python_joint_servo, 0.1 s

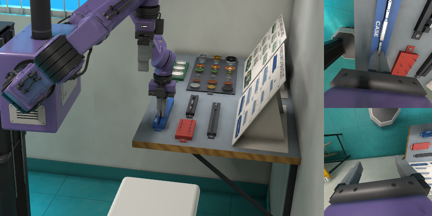R joints 138 46 83 103 76 140 -172, 387 -173 391, 0 0 -100, 0 100 0, 94. L joints 143 47 17 125 -59 -59 -28, 405 269 40, 0 0 -100, 100 -8 0, 4. Torso joints 714. Base. Camera 530 -1562 868, -6 91 -40, 100 8 3
right.servo_j([2.409, 0.808, 1.455, 1.800, 1.319, 2.450, -3.009])
right.gripper.move(0.094)
left.servo_j([2.496, 0.829, 0.305, 2.188, -1.022, -1.027, -0.495])
left.gripper.move(0.004)
torso.move(0.714)
base.move(0.000, 0.000, 0.000)

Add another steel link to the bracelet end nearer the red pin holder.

left.servo_j([2.496, 0.830, 0.302, 2.190, -1.026, -1.025, -0.494])
left.gripper.move(0.019)
